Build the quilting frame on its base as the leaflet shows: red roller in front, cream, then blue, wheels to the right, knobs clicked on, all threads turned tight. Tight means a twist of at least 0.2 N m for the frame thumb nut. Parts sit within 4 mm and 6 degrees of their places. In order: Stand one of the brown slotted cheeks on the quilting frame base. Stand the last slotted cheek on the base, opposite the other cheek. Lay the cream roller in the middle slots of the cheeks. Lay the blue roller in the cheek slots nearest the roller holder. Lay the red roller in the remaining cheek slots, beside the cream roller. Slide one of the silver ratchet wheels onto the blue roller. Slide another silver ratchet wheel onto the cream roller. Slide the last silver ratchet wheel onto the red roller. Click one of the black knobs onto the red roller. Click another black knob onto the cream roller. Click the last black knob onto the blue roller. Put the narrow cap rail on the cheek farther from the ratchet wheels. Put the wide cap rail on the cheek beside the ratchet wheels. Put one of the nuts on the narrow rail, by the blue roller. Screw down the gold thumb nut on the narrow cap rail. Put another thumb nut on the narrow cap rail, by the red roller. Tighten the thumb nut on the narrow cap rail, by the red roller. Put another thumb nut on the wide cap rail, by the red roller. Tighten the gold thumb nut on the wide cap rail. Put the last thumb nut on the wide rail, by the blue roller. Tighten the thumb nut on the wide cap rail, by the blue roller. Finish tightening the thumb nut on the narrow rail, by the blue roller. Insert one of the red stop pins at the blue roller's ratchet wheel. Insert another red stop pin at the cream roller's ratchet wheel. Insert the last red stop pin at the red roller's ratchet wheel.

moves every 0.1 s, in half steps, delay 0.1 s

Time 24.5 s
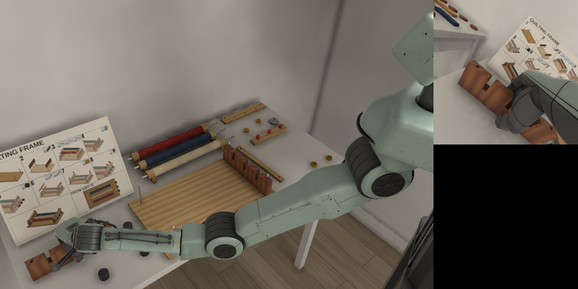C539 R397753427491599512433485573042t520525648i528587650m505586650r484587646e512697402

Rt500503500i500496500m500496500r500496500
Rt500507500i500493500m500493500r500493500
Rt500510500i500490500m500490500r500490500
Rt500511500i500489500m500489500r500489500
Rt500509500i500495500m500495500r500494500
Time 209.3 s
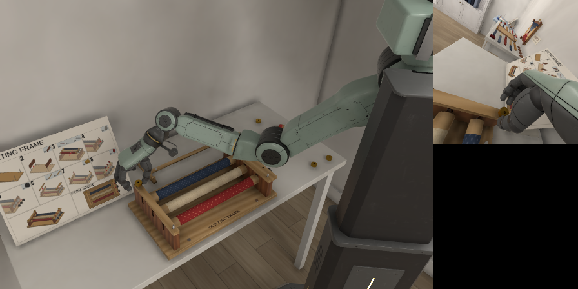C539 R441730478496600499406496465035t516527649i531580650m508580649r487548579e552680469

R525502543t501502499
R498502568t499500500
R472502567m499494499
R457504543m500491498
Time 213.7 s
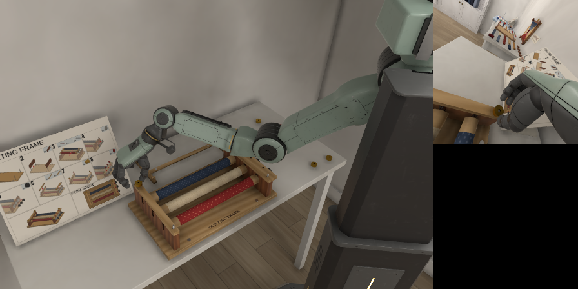C539 R439730481496600499406496465035t513526649i530580650m509580650r487548579e549677471

R546500500t504506499
R525500543t501502500
R498502568
R470502567t499499500
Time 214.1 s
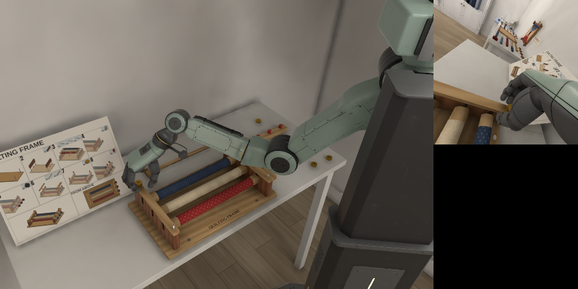C539 R447729479495600499407495465032t520532649i530581650m509586651r487548579e557684469

R455502544m499490497
R460500501i499494499m500497499
R475498459m500499500
R502498438m500501501
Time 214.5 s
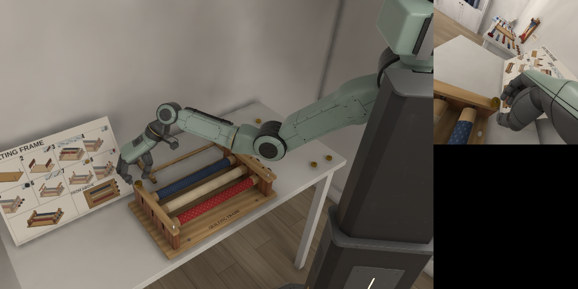C539 R439730487496600498407496465030t519532649i531581650m508580649r487548579e549676474

R530498439t501501500
R547500462t507506500m500501500
R546500502t505506500
R523502543t501502500
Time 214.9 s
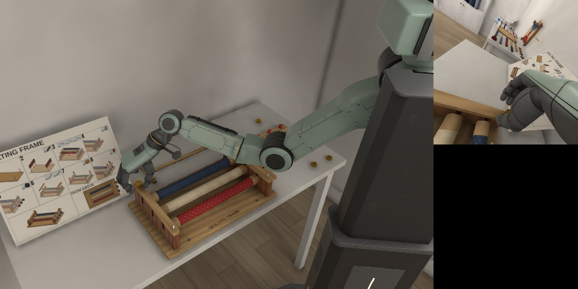C539 R444730476496600499406496465031t519530649i531580650m508581650r487548579e555682468

R498502566t499500500
R472502567t499499500m499494499
R458504549m499490498
R471502527i498494499m500497499
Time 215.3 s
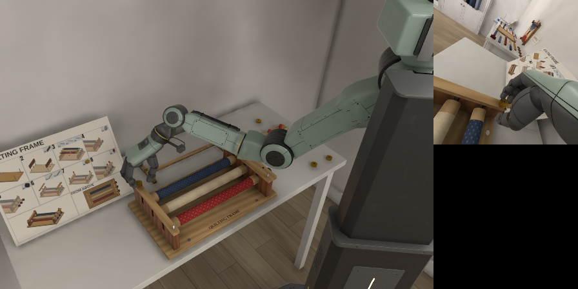C539 R444730485495600498407495464033t519532649i532586651m508583650r487548579e553680472

R490498508
Rm500501500
R500496498
R498498496
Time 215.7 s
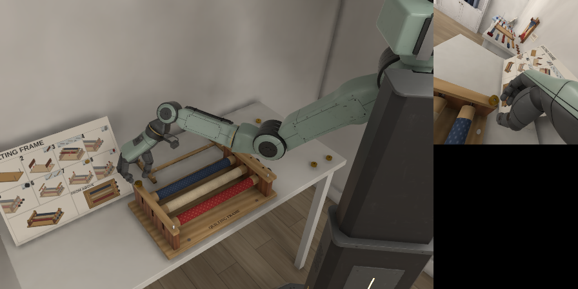C539 R440730489496600499406496465029t519531649i530580650m508580649r487548579e549676475

R487500474i500501500
R482500451
R504500438
R532500441
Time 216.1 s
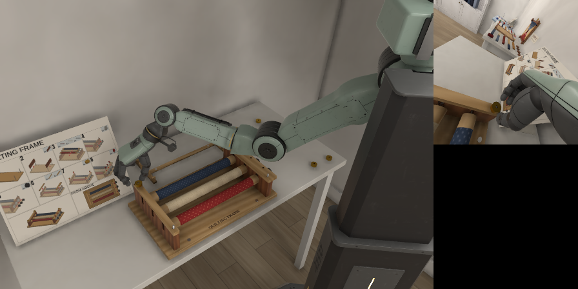C539 R438730484496600499406496465031t518530649i530581650m508580650r487548579e548676472

R549502460t508507499
R546500500t506507499
R525500543t501502500
R498502568
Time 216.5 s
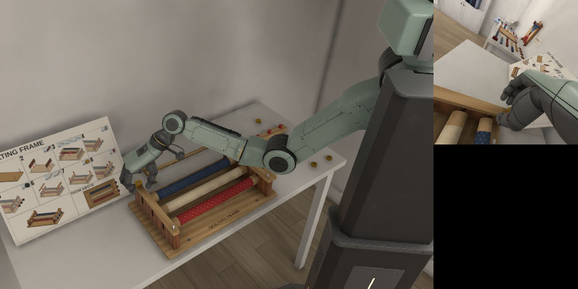C539 R446729477495600499406495465030t520532648i530581650m508580650r487548579e557684468

R470504567t499499500
R455504544i500499500m499490498
R458500505i499494499m500497499
R475498461
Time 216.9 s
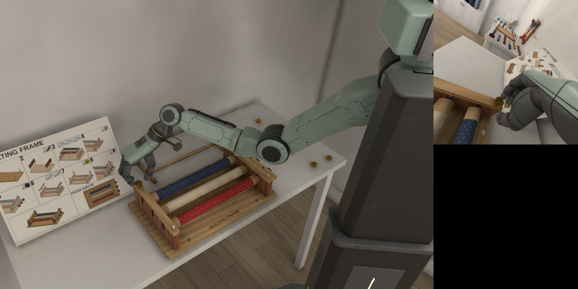C539 R441730487496600498407496464031t520532649i531582650m508581650r487548579e550677474

R504498436i500499500m500501500
R532498437
R549500458t509505500i500501500
R546500498t506506500
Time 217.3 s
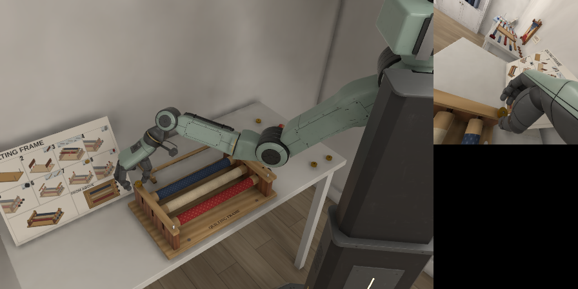C539 R441730478496600499406496465034t515527649i531580650m508580650r487548579e552680469

R523502543t501502500
R498502568
R470502571t499499500
R460502545m498489497
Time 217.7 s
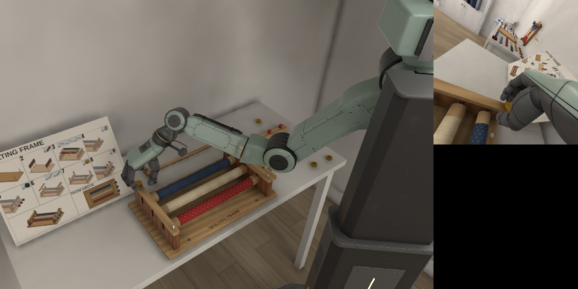C539 R446729482495600499407495464034t520532649i531581650m510589652r487548579e556682471

R480500503i498494499m499497499
R509500462
R515500461i500499500m500501501
hold
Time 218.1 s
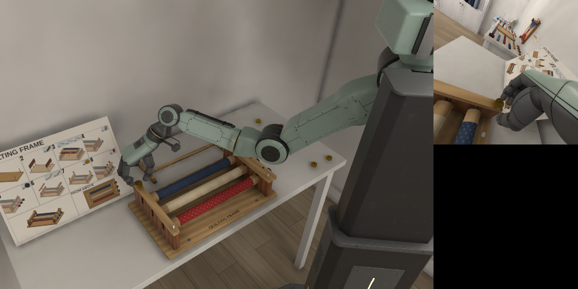C539 R442730483496600499406496465029t519532649i530580650m508580649r487548579e553680471

hold
R498502504
hold
hold
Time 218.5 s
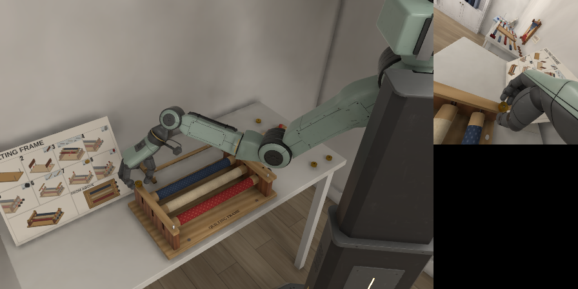C539 R442730482496600499406496465030t519531649i531580650m508581650r487548579e553680471

R502498496
R500498498
hold
hold
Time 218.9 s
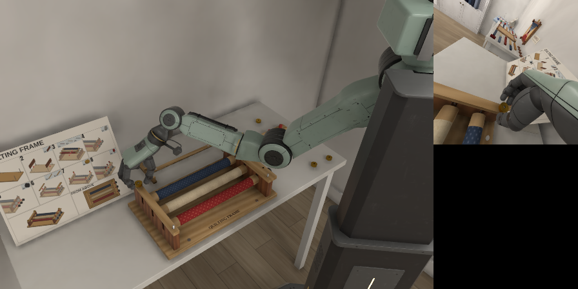C539 R442730482496600499406496465030t519531649i531580650m508581650r487548579e553680471

hold
hold
Rt500503500i500497500m500496500
Rt500505500i500496500m500494500
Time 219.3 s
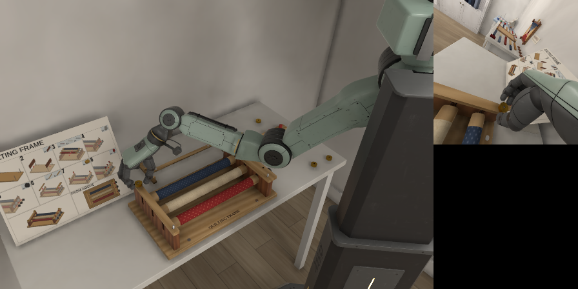C539 R442730482496600499406496465030t519531649i531580650m508581650r487548579e553680471

Ri500496500
Rt500504500i500495500m500494500
Rt500504500i500495500m500494500
Rt500504500i500495500m500497499
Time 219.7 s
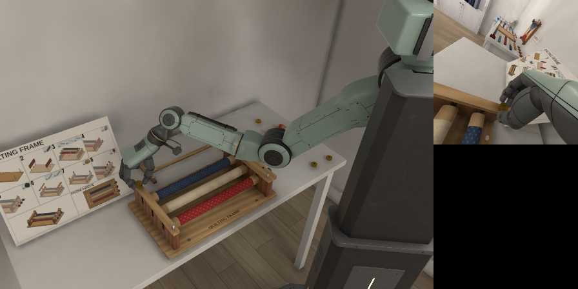C539 R442730482496600499406496465019t520536649i531575650m508574651r487548579e553680471

Rt500507498i499497499m500496498
Rt502522492i498491496m500490494r500501497
Rt504535485i497484493m499483491r500500496
Rt504529489i498486495m499485493
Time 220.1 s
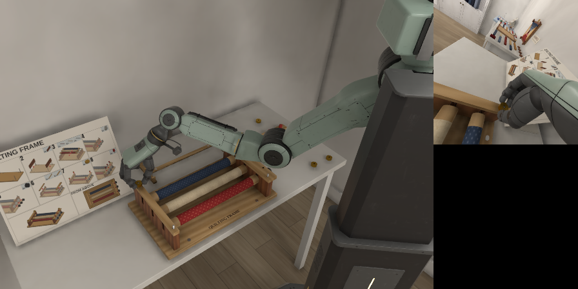C539 R442730482496600499406496465015t519539648i531573649m508573650r487549578e553680471

R500498500500508500500t504527490i498487496r500500497
R500498500500522500500t504530488i497486495m500484493r500500497
R502498500500534500500t505534486i497484494m500482492r500500497
R502498500500536502500t506536484i497483493m499481491r500501497
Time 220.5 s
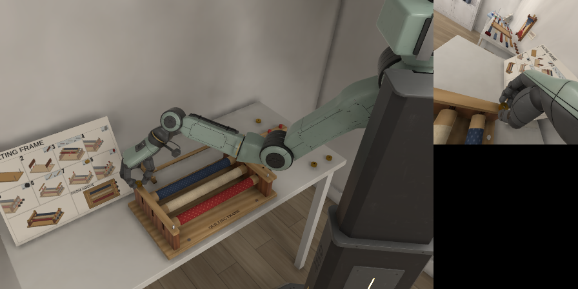C539 R442730482496600499402496479014t518539648i531573649m508573650r487549573e555682468

R502498500500536502500r500501497
R500498500500536500500t508535484m498480490r500501497
R500498500500536500500
R500498502502536500500r500501497
